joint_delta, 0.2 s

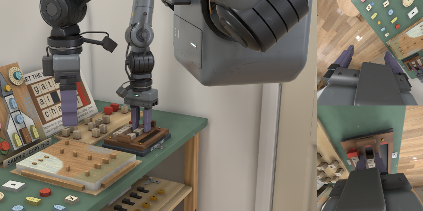R joints -3 114 -76 125 -10 -10 -134, 97 -528 46, 0 0 -100, -78 63 0, 30. L joints 138 -7 -122 119 -35 26 -146, 317 -46 268, 0 0 -100, 0 -100 0, 94. Torso joints 592. Base. Camera 319 927 587, -18 -94 -31, -98 19 0

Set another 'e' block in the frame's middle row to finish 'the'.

R504530503514496517508500 B500500500
